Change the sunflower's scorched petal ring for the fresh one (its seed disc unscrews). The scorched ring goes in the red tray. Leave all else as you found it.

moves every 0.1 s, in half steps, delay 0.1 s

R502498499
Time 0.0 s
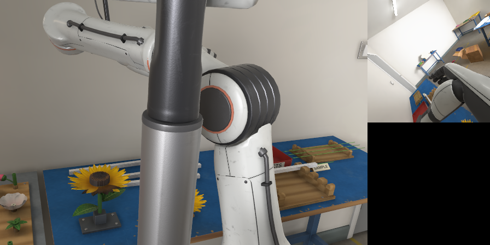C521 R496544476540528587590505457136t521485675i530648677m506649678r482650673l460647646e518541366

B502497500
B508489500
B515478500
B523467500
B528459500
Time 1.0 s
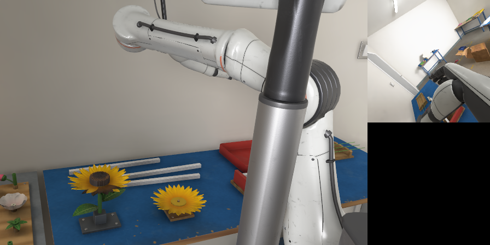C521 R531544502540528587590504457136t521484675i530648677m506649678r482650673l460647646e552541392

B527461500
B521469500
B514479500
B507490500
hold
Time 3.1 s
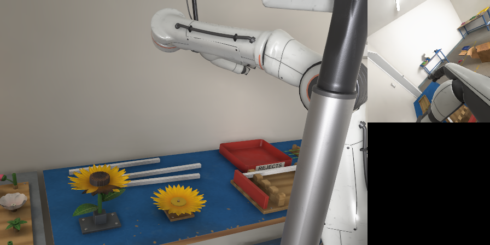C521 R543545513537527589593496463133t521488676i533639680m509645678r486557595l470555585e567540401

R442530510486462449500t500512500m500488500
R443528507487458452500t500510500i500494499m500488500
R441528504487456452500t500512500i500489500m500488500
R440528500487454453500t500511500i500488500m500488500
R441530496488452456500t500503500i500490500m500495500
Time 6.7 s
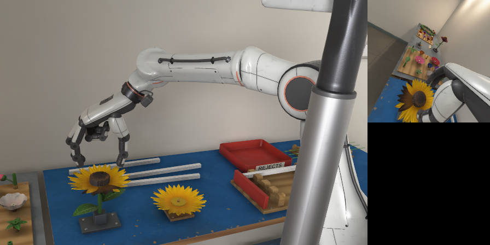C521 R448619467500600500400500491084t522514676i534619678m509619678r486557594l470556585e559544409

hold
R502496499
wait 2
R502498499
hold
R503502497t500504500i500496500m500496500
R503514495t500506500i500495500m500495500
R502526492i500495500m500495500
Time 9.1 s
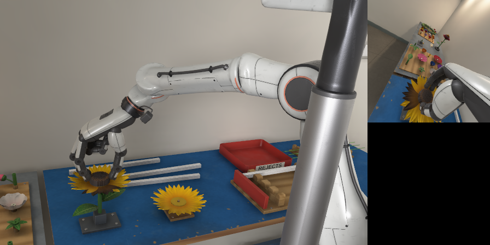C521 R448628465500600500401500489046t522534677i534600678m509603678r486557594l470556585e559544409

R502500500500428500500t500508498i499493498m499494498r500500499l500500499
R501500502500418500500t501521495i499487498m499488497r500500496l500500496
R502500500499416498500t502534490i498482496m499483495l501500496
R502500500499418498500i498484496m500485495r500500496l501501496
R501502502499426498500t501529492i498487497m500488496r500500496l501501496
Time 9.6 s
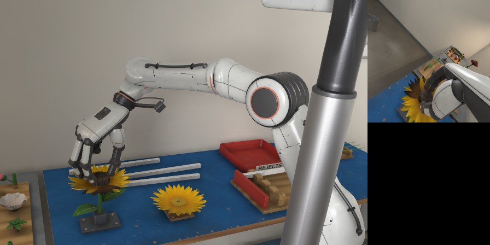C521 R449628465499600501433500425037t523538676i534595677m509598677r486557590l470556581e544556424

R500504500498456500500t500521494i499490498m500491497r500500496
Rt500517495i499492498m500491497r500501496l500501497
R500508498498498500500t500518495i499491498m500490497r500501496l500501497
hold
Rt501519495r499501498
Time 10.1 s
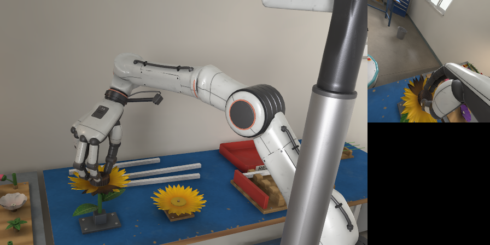C521 R449627465499600501450500414030t523542675i534591677m509597677r486558583l470558576e539562428

Rt500509497i499499499m500496498r499500502l501500502
Rt499493501i500511501m500506500r500498504l501497504
Rt499482501i500518501m500512500r500499509l501498508
Rt498480502i500519502m500513501
Rt498479502i500510501l500501504
Rt499491500i500502500m500502500r500501502l500500502
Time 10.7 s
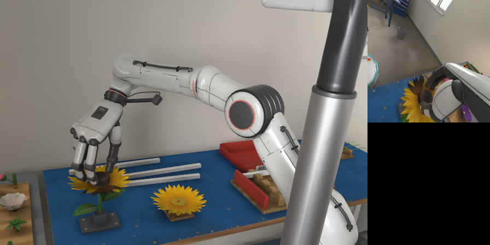C521 R448628465500600500450500414062t521526677i533609678m509609678r486557592l470555583e539563428

Rt500499500
R499494498498500501500t500503500m500499500r500500501
R483490492486500507500
R471488485476500513500
R462490480479502511500
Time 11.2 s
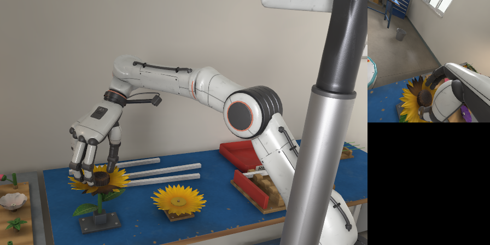C521 R446627464496600494450492414066t521522677i533609678m509609678r486557594l470555585e537565431

R455494473485504509500t500505499
R461498458t501511499
R476502445t505516499
R500502442498504501500t511519500
R524504452t516515501
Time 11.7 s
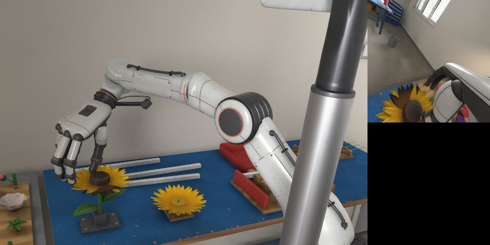C521 R436625455491599486450483415065t510522675i533609678m509609678r486557594l470555585e535565428

R545502470t515505501
R550500490498504501500t505498501
R547496511498504500500t498494500
R538498528498504500500t495493500
R521498542t496494500
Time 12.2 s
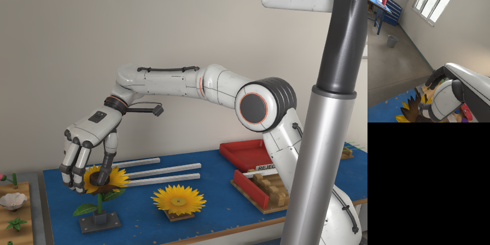C521 R447626452490598485447482417059t525529676i533609678m509609678r486557594l470555585e544556424

R501500546500502498500t495493501
R479500542t493493501
R461502532500500500500t490495500
R450504510500502502500t489499500
R449508488t490503499
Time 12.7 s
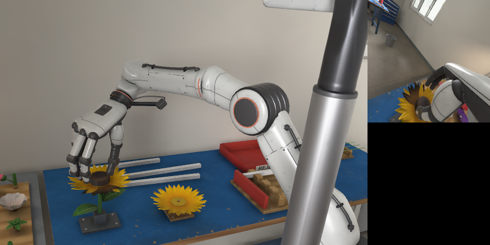C521 R444625462491599486444483419071t524517677i533609678m509609678r486557594l470555585e538564431

R459508465500500502500t493508500
R475508453500502502500t499510500
R496506448t505511500
R518506451497502503500t511510501
R540504464496504501500t513505501
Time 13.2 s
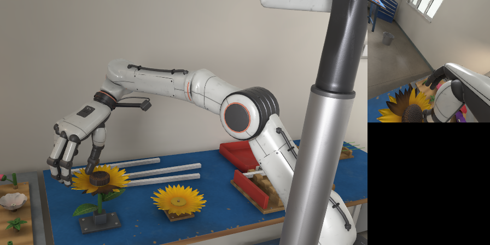C521 R437625453490599487443484419060t509527675i533609678m509609678r486557594l470555585e539560425

R549502483t513499501
R548500508498504501500t509496501
R541500527t507494501
R525500541498502500500t503492501
R505500547t499493501
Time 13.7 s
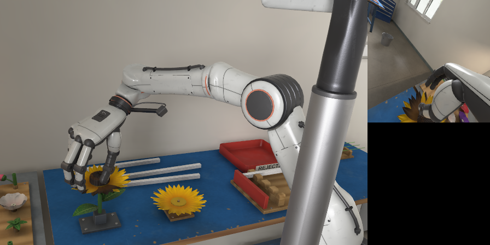C521 R448626454489598486441482421059t527528677i533609678m509609678r486557594l470555585e546555424

R483500543500502498500t496494500
R465500533t492495500
R452502513500502500500t490498500
R447504491500502502500t489504500
R454506468t490511499
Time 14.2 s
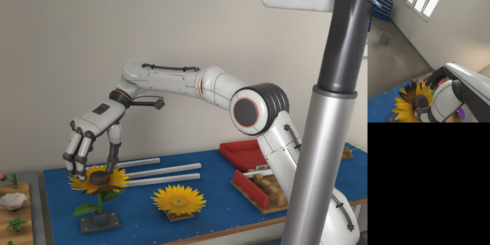C521 R441625463490599487439484423077t525511677i533609678m509609678r486557594l470555585e539563430

R469508451499502504500t494517499
R493508445t503518500
R515506446t510516501
R536504462496504501500t513508501
R548502481t512501501
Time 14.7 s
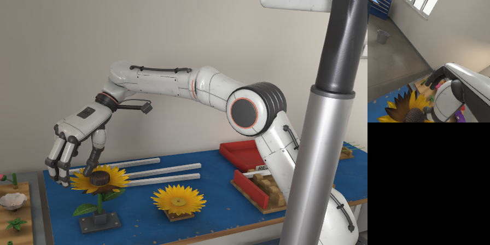C521 R438625452489599488439484423056t515532676i533609678m509609678r486557594l470555585e542557422

R548498506498504501500t508498501
R542498523t506494501
R525498539498504500500t503492501
R507498545t499492501
R487500544500502498500t496491501
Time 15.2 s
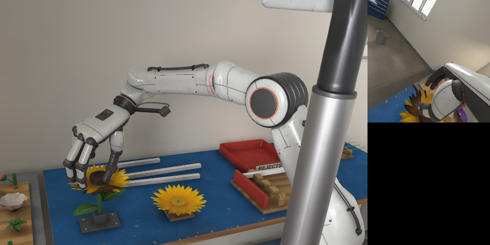C521 R448625456488598487436482426057t530530676i533609678m509609678r486557594l470555585e547555424

R467502535t492492500
R453504517500502500500t489495500
R447506497500502502500t488501499
R453508472t487508499
R466510455499500504500t492513499
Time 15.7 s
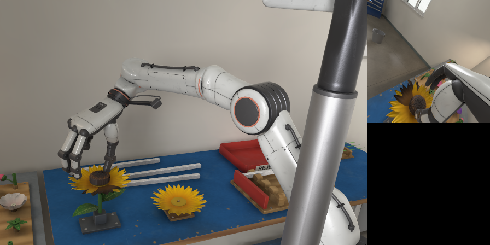C521 R439624463490599488434484427076t520511676i533609678m509609678r486557594l470555585e539562428

R489510446497502503500t500515500
R511506447497504503500t509515501
R533504459t512510502
R547502477498504501500t513501502
R549500502t510497501
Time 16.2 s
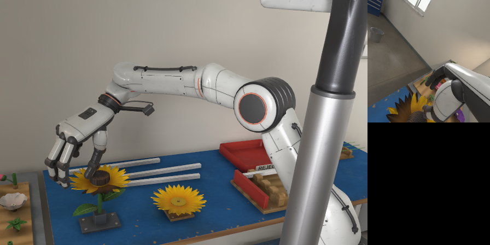C521 R440625451488599489433484428055t515533676i533609678m509609678r486557594l470555585e546554420

R544500521498504500500t509493501
R534502539503504497500t506491501
R521504548509502490500t501490501
R508504549514502483500t498491501
R502506544519502482500t496493500
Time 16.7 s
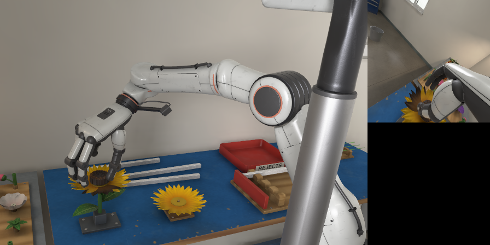C521 R449626460492599492430489429062t527525677i533609678m509609678r486557594l470555585e547554422

R501502523513500489500t495499500
R501498506507500496500
Rt497502500
hold
hold
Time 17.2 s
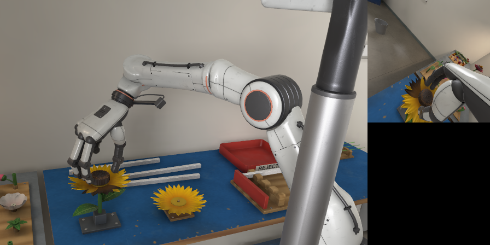C521 R449627465500600500429500429065t521523677i533609678m509609678r486557594l470555585e545555423

Rt500501500
R501498496
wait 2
Rt500501500
Rt500506500i500495500m500495500
hold
Rt500505500
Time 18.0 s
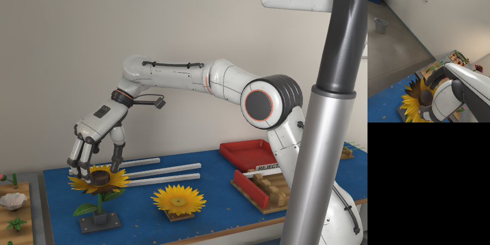C521 R449627465500600500429500429059t521527677i533606678m509606678r486557594l470555585e545555423

Rt500504500i500496500m500495500
Rt500504499i500496500
Rt500505499i500496500m500495500
Rt500504500i500496500m500495500
Ri500496500m500500501
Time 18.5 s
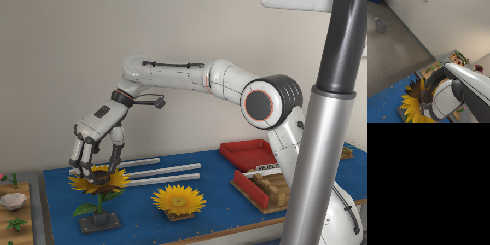C521 R449627465500600500429500429046t522533676i533600678m509600678r486557594l470555585e545555423

Rt500498500i500496500m500501500
R502500499i500496500
Ri500496500
Rt500501500i500501500m500499500
Rt500507499i500498499m500496499r500500499l500500499
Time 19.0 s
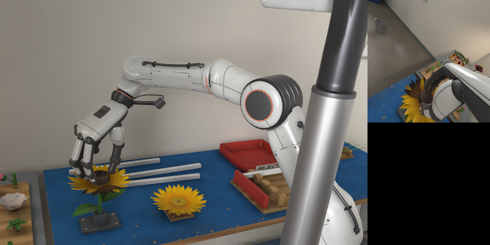C521 R449627465500600500429500429044t521533676i533596678m509600678r486557594l470555585e545555423

Rr500501497l500501497
R502498499500490500500r500501496
R502496499500474500500l501501497
R502496499500466500500r500500498
R500496498499464498500i500498500
R500492498499464498500t500504500m500498500
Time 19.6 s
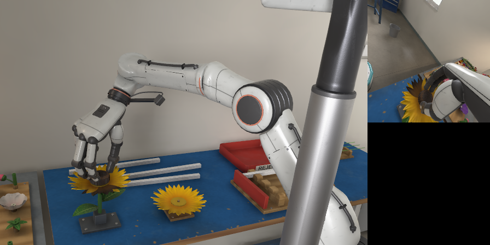C521 R449626465499600500447500415037t522537676i534593677m509597677r486558589l470557581e540561427

R500490498500466500500t500504500
R502484499500472500500t500504500i500498500m500498500r499500499l500500499
R502482499499478498500t500505499i500497500m500497499r499501498l500500498
R502478499499486498500t499499501i500500501m500499501r500499505l500499504
R502480499500494498500t499501501i500497501m500497501
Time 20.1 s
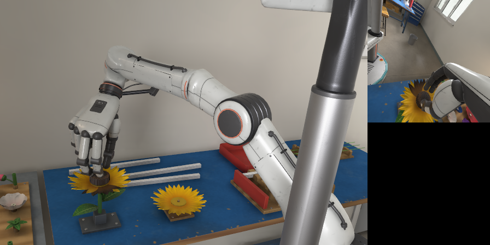C521 R449622465499600500469500405029t522542675i534591678m509594677r486558589l470556580e533570432

Ri500497500m500497501
Rt500504500i500495500m500495500
R502498499500500500500t500504500i500495500m500495500
Rt500493500i500509500m500505500
Rt500486500i500516500m500513500
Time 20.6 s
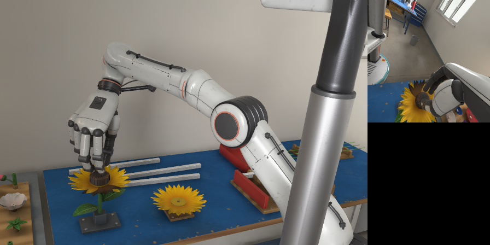C521 R449620465500600500470500405024t521544677i534587678m509590678r486557594l470556584e532570432

Rt500481500i500520500m500518500
Rt500486500i500514500m500514500
Ri500508500
hold
hold
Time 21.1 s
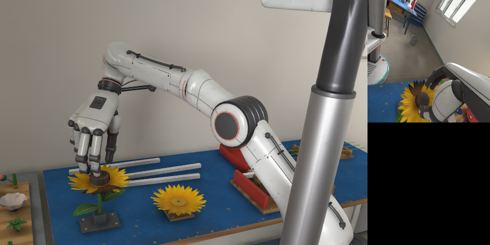C521 R449620465500600500470500405064t521524677i534609678m509609678r486557594l470556584e532570432

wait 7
R502504499500514500500
R502512499500526500500
R504514501500530502500
R502512500500532502500
R502510499501532502500
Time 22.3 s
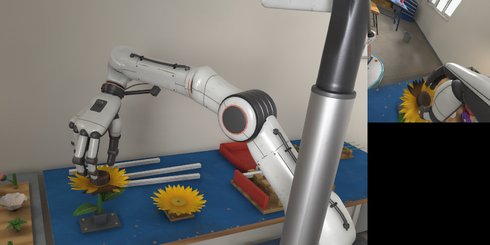C521 R449623465500600499453500412064t521524677i534609678m509609678r486557594l470556584e538563428

R500510498501530502500
R502512499501530502500
R502512500502528500500
R502506499502518500500
R502500499
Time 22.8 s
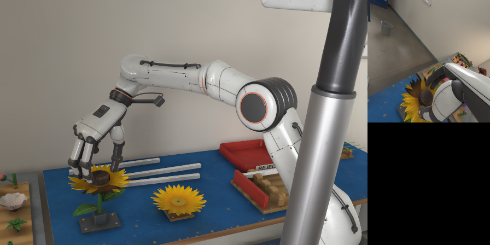C521 R449627465501600500430500428064t521524677i534609678m509609678r486557594l470556584e545556423

hold
hold
R502498499500500502500
hold
hold
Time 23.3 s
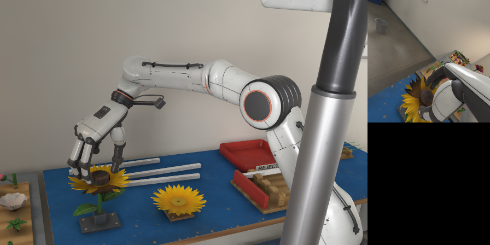C521 R449627465500600500430500429064t521524677i534609678m509609678r486557594l470556584e545555423

R499496498500500502500
R484494498489500510500
R468492496481500518500
R456494493484500517500
R450496486489500512500
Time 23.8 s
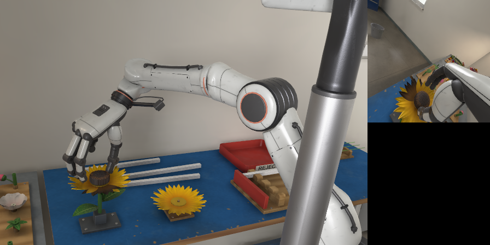C521 R442625465490599491430487430072t521516677i534609678m509609678r486557594l470556584e543559427

R454500468t500509500
R466502453t504514500
R487502443t510516500
R511504445498502501500t516514501
R535502457t518505501
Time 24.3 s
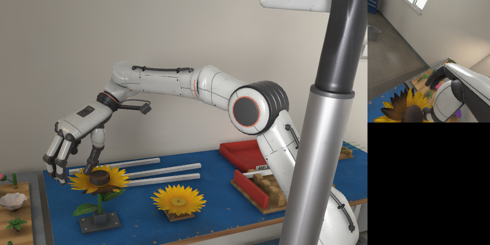C521 R435625454488599489431484429055t516533675i534609678m509609678r486557594l470556584e542557423

R549502475t513497501
R550500498t506496500
R547500518t500494501
R537500536501500494500t495494501
R524500545507500489500t493495500
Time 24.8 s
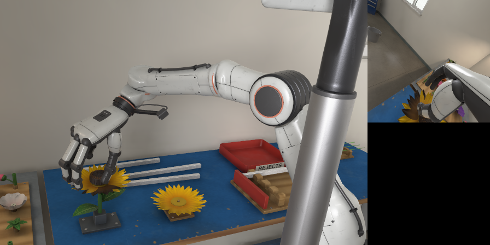C521 R447626455488599489430484430060t528528677i534609678m509609678r486557594l470556584e549552420

R510504550514500483500t492495500
R501506546519500482500t492496500
R500504527515500487500t496498500
Rt500500499
Rt502501500
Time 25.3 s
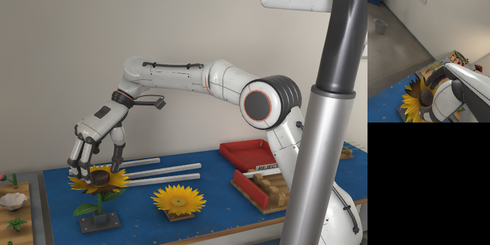C521 R449627465500600500429500429066t519523677i534609678m509609678r486557594l470556584e545555423

hold
Rt501503500i500497500m500497500
Rt500505500i500495500m500495500
Rt500505500i500495500m500495500
Rt500504500i500495500m500495500
Rt500504500i500495500m500495500
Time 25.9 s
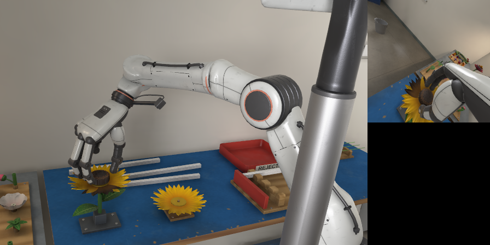C521 R449627465500600500429500429055t521528677i534604678m509604678r486557594l470556584e545555423

Rt500504500i500495500m500495500
Rt500504500i500495500m500499500
Rt500504500i500495500
Rt500504500i500495500
Rt500504499i500498499m500496499
